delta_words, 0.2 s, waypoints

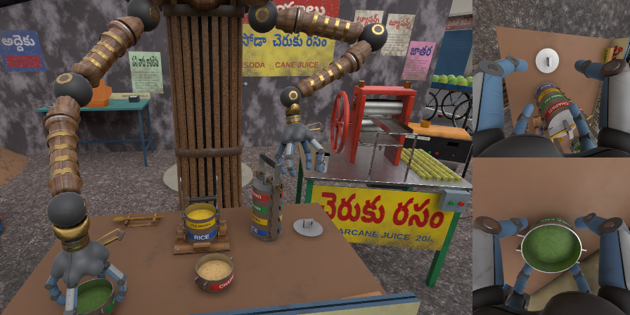R -395 635 552, 0 100 0, 8 0 -100, 129, tips 0 -74 179, 74 0 179, 0 74 179, -74 0 179. L 256 440 984, 16 93 -32, 79 -31 -52, 129, tips 0 74 179, 74 0 179, 0 -74 179, -74 0 179. Base. Camera 680, 0 37 93, 100 0 0

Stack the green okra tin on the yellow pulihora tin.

R right 0 tipaway 0 close 7t500505500i495500500m500495500r505500500 L right 0 open 1t500500500i501500500m500499500r499500500 B500500500
